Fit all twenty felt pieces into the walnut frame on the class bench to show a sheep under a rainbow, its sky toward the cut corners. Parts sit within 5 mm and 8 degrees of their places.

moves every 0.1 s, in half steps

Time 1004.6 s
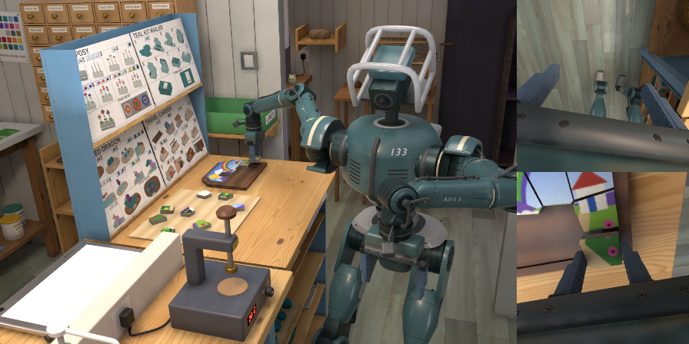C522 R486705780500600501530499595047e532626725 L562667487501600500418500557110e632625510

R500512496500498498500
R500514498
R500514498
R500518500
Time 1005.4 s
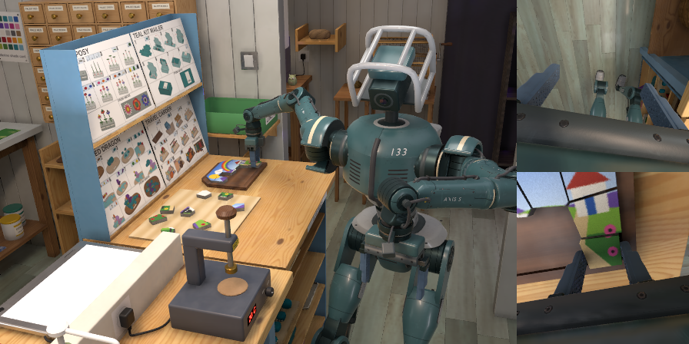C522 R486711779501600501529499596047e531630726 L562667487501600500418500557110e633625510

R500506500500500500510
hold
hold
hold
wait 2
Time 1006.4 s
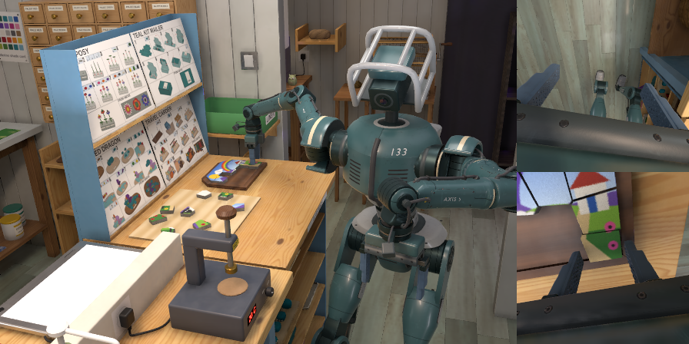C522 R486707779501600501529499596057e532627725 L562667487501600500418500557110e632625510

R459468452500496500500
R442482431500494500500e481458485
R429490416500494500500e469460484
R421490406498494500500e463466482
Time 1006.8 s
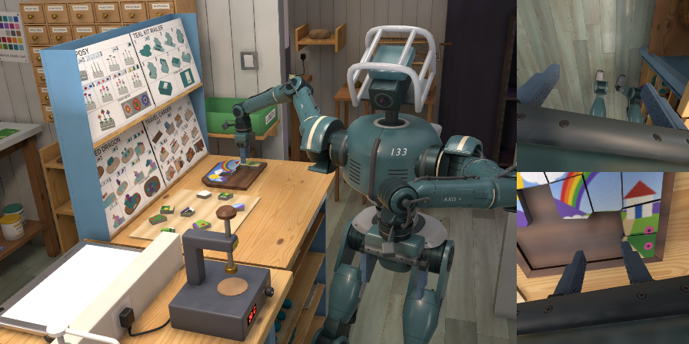C522 R474701765501600502526498597048e528618722 L562667487501600500418500557110e633624510

R421492404498492500500e459474482
R421494404500492500500e453480481
R419496404500492500500e449486479
R419496404500492500500e445490477
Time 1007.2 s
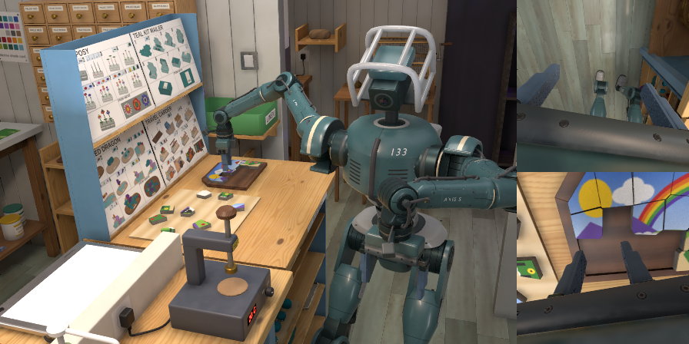C522 R458700747501600502521498598048e518614718 L562668487501600500418500557110e633625510

R419498404498492500500e443498477
R421500406498492502500e441502475
R419502404500492502500
R419504404500492500500
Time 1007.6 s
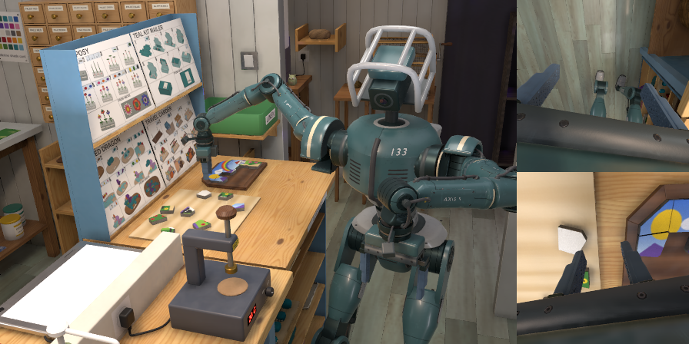C522 R438700724500600502514498599048e505614712 L562667487501600500418500557110e633625510

R419506404498492500500
R421506406500492500500
R419508404500492502500
R419510406500492502500
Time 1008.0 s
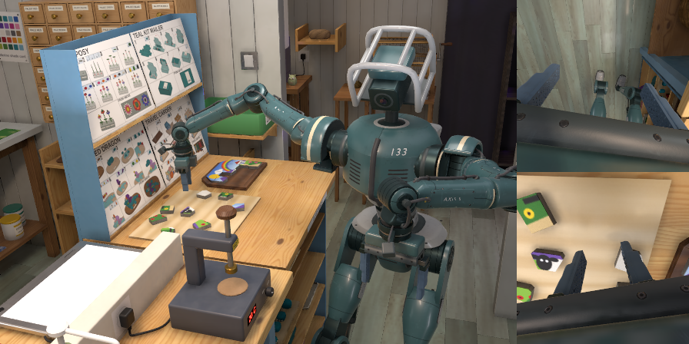C522 R422701705501600502509498600048e490621704 L562667487501600500418500557110e633625510

R425510412500494500500
R436512423500494500500
R455516448
R472516467498498502500
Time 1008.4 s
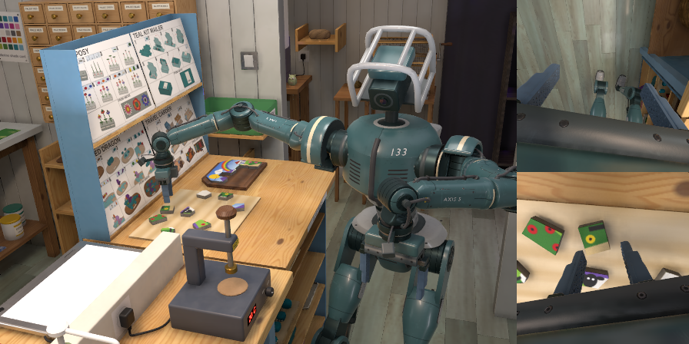C522 R406704687501600502503498600048e478634696 L562667487501600500418500557110e633625510

R487510487
R496504496
hold
hold
hold
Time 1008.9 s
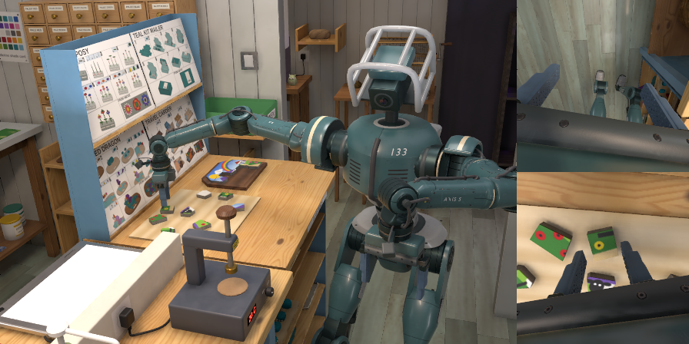C522 R404705685500600501503499600048e477636695 L562667487501600500418500557110e633625510

R500510500
R500522500
R500530500
R498530502
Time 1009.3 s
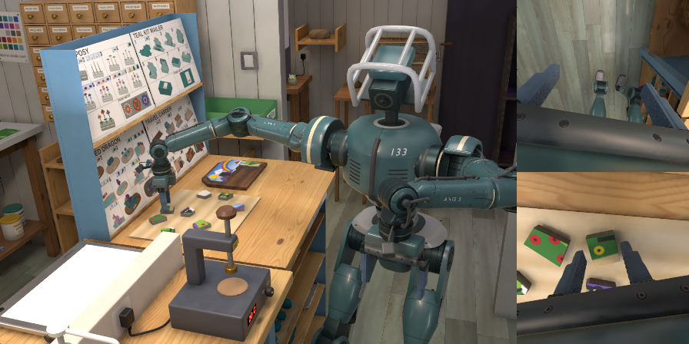C522 R404710685500600501503499600048e477637694 L562667487501600500418500557110e633625510

R500522500
R500512500
R500504500
hold
hold
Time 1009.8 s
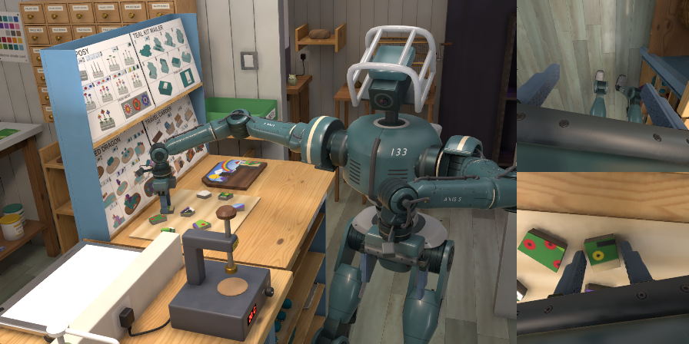C522 R404712685500600501503499600048e476639694 L562667487501600500418500557110e633625510

R500500500500500500485
hold
hold
hold
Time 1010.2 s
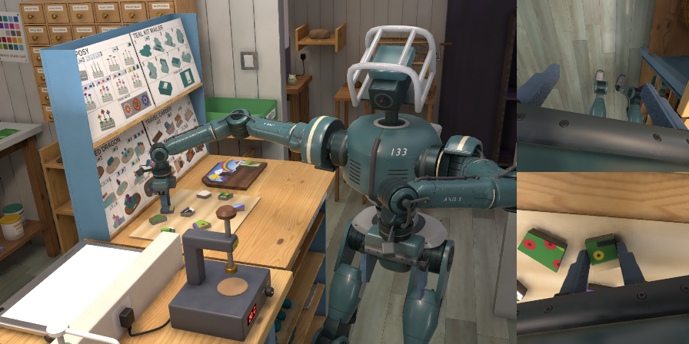C522 R404712685500600501503499600037e476639694 L562667487501600500418500557110e633625510

hold
hold
hold
R500488500500500500497
R502474502
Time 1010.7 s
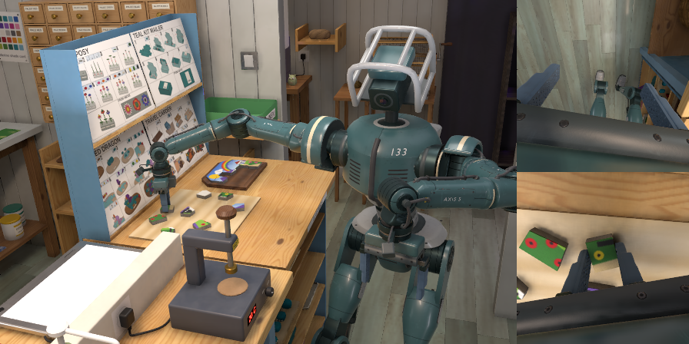C522 R404711685500600501503499600035e476638694 L562667487501600500418500557110e633625510

R509456510502494500500
R521446523502488500500
R541456546500480500500
R562476567500470500500
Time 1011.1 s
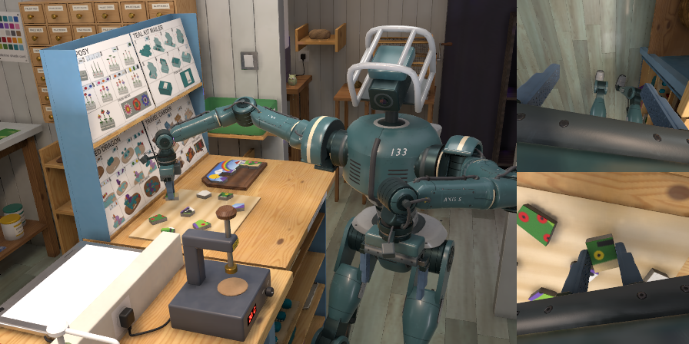C522 R411701692499600502491498600035e481629699 L562667487501600500418500557110e632625510

R576488580500464500500
R583490590500460500500
R587490593500458500500
R587494593500458498500
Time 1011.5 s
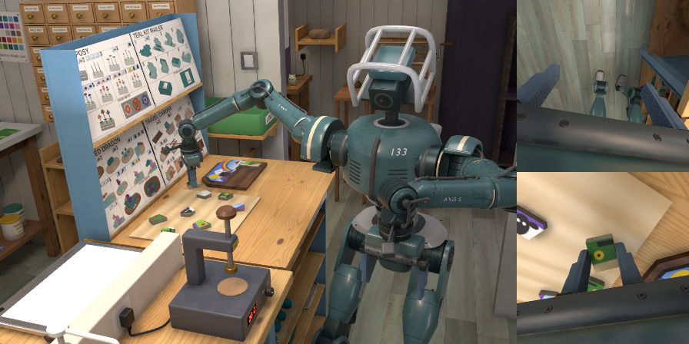C522 R427700709499600502466498594035e497617709 L562667487501600500418500557110e632625510

R585496594500456498500
R585496594500456498500
R585498594500458498500
R587500595502458500500
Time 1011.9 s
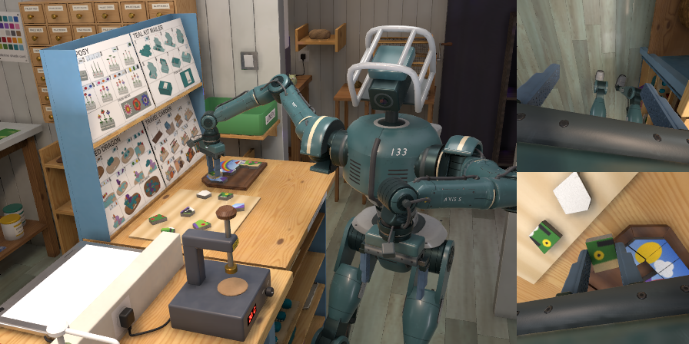C522 R446699730499600501438499578035e514615717 L562667487501600500418500557110e632625510

R585504594502458500500e571506524
R585504594500458500500e567512520
R585506594500458498500
R585510594502456498500e549510511
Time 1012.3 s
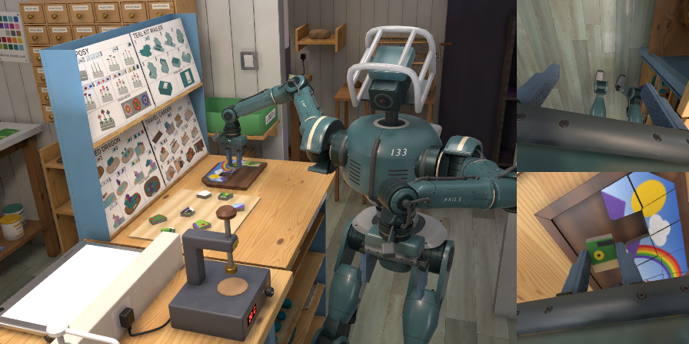C522 R468701752500600501414499552035e530618722 L562667487501600500418500557110e632625510

R579512586502460498500e520488499
R568512574500466500500e504482494
R547514554500476500500e500496498
R528516533502486500500e502508504
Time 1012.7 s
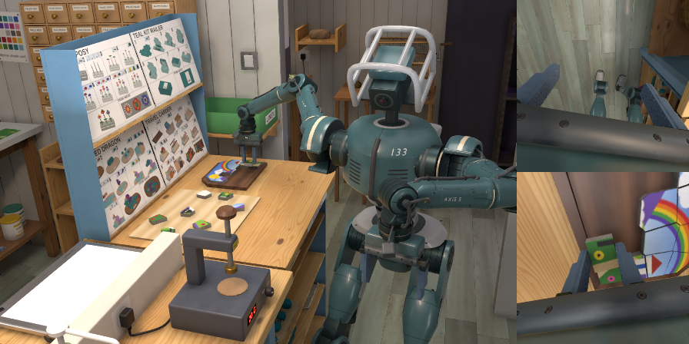C522 R481703766500600501405499532035e533617722 L562667487501600500418500557110e632625510

R513512513502492500500e502504502
R504504504
hold
hold
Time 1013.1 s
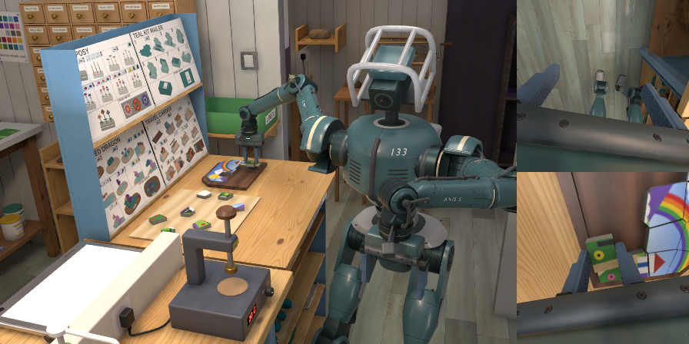C522 R482704767500600502404499529035e533618722 L562667487501600500418500557110e632625510

R498506500500502498500
R496512498
R496516498498502500500
R498516500
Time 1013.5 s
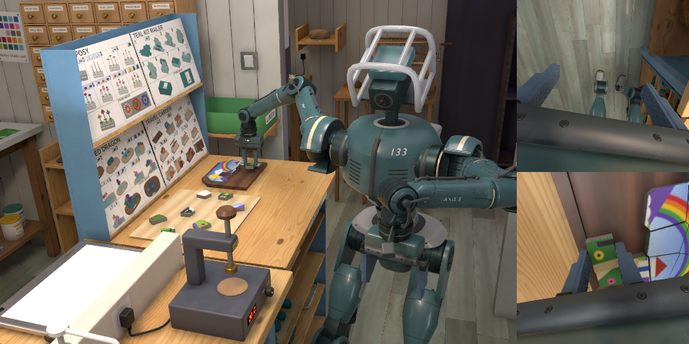C522 R481707767500600501405500531035e532619723 L562667487501600500418500557110e633625510

R500516500
R500518500
R502516500
R504512502
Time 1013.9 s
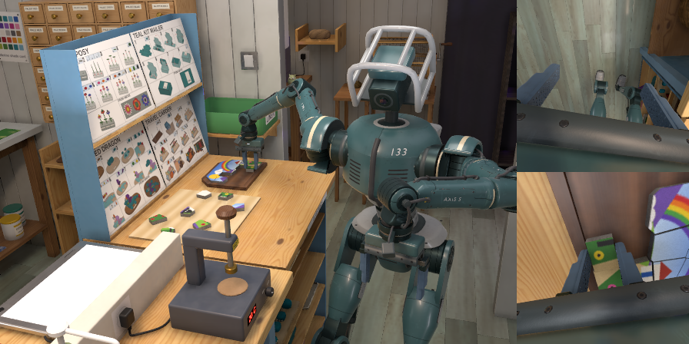C522 R482711767500600501405500531035e532621723 L562667487501600500418500557110e633625510

R502508502
R500506502500500500510
hold
hold
